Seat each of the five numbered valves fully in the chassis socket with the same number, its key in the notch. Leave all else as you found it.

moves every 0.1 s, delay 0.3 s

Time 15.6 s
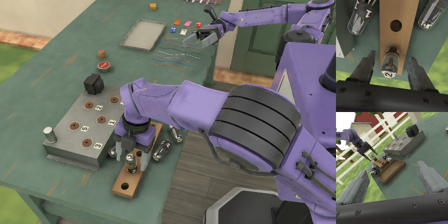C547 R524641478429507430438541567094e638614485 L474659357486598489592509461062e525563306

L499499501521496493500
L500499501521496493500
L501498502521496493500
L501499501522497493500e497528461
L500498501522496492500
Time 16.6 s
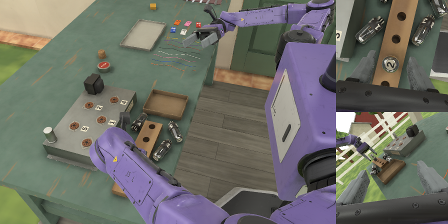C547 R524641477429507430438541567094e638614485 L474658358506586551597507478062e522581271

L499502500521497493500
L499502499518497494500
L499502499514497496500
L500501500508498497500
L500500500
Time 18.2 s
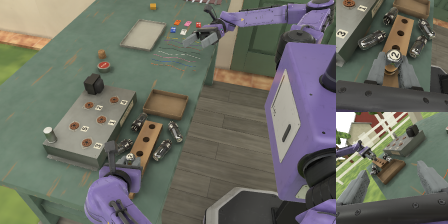C547 R524641478429507430438541567094e638614485 L473658358511557581599500487028e524601257

L488476517500494500500
L479473530500489500500
L471474540500484501500
L466475546500481501500
L465481548500480501500e483478540
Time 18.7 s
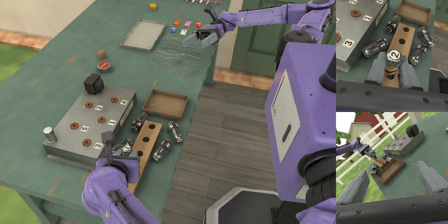C547 R524641477428507430438541567094e638614485 L471651362507557582600499491028e523598258

L464486549500479501500
L464492549501479501500
L464495549501479501500
L464497548501479501500
L464498548500479501500
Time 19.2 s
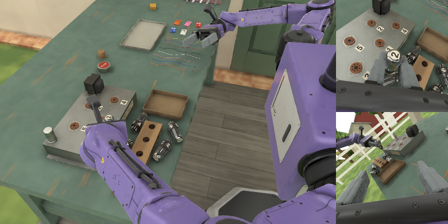C547 R524641477428507430438541567094e638614485 L456643382485558580598500519027e516589274

L464501547500479500500
L464504547500479500500
L467506542500481501500
L474506535500484501500
L482503524500489501500
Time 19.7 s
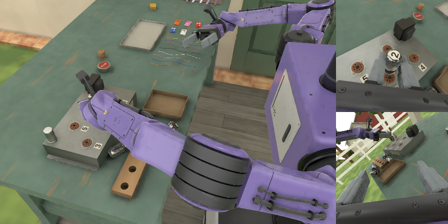C547 R524641478428507430438541567094e638614485 L440642403461558572588499548027e513580301

L491501512
L496500504500498501500
hold
hold
hold
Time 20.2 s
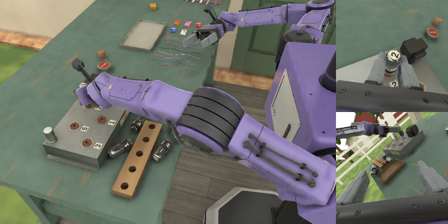C547 R524641478428507430438541567094e638614485 L432644416449558564578500563027e516582326

L501503500
L501506499
L501509499
L500509499
L500509500
L500509500
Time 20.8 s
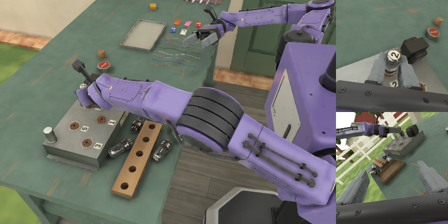C547 R524641478428507430438541567094e638614485 L432645416448557564578500563027e516582326

L500507500
L500506500499500500500
hold
hold
hold
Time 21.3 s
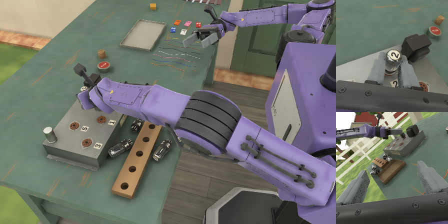C547 R524641477428507430438541567094e638614485 L432648416448556564578500563027e515584326

L500509500498500499500
L500514500497500498500
L500519499497500497500
L500522499497500497500
L500522499
hold
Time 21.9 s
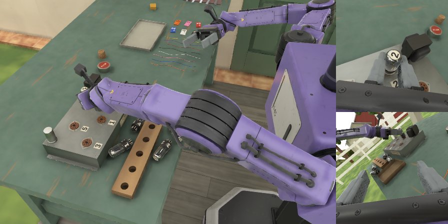C547 R524641477428507430438541567094e638614485 L432648416448557563577500563027e515584327

hold
L501517499
L500510499498500498500
L500504500499500499500
L500500500500500500500
L500498500
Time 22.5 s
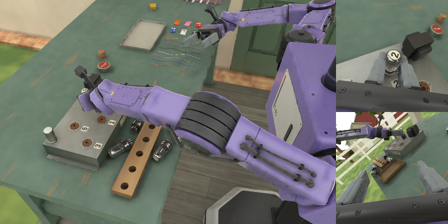C547 R524641477428507430438540567094e638614485 L432650416448557563577500563027e515585327

hold
L500497500
hold
hold
L500497499500500500527
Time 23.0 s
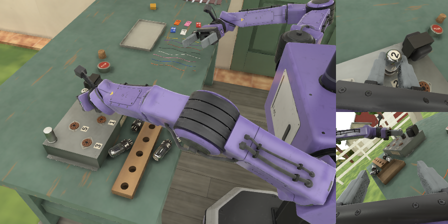C547 R523641478429507430438541567094e638614485 L432650416448557563577500563027e515584327

hold
hold
hold
L501501499
L502498498
L508493494
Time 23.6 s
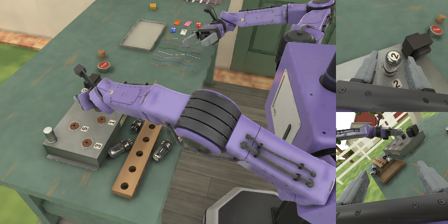C547 R524641478428507430438541567094e638614485 L432649416448557563577500563054e515584327

L516488489500502500500
L529486484499504500500
L543486480498508499500
L555490480497510498500
L561494481497512498500
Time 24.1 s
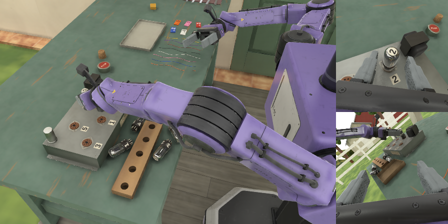C547 R524641478429507430438541567094e638614485 L435646413449557564578500562054e516580325

L562499483496513498500
L561502485496514498500
L560505486496514498500
L559507487496513498500
L559512487496513498500
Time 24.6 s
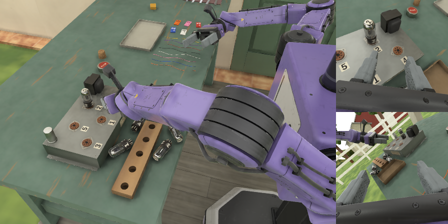C547 R524641478429507430438541567094e638614485 L459643405460561569587501550054e522567310

L559518486496513497500
L559524486496513497500
L558527486496513497500
L553527488497512498500
L544524490497510498500
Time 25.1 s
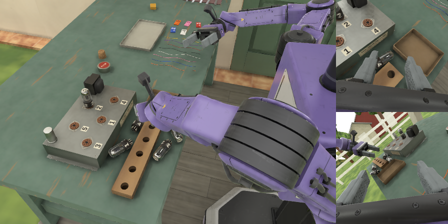C547 R524641478429507430438541567094e638614485 L485648399475566571595501532054e527562299

L530518493498507499500
L515510496
hold
hold
hold
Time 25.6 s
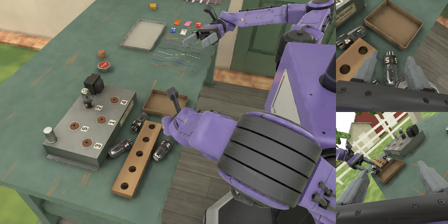C547 R524641478429507430438541567094e638614485 L504658394487569571598500518054e526563294

hold
L501510500
L501520500
L501525500500500499500
L499522500
L499516500
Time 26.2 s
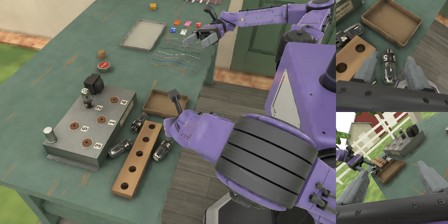C547 R524641478428507430438541567094e638614485 L505660394488569571599500517054e526564294

L500511500
hold
hold
L500501500
L500501499500500500460
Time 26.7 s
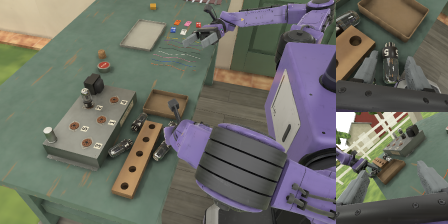C547 R524641478428507430438541567094e638614485 L505668394488569571599499517054e520570296

L500501500500500500460
L500500500500500500460
L501500500500500500490
L500500500500500500490
L500500500500500500490
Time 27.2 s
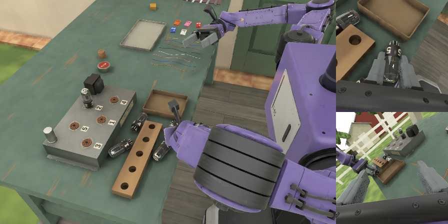C547 R524641478429507430438541567094e638614485 L505668394488569571599499517028e520570297

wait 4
L500498500
L500495500500501501500
L499491500500504504500
L498487499501507507500
L496485499503510511500
L495483499504513514500
L494484499504515516500
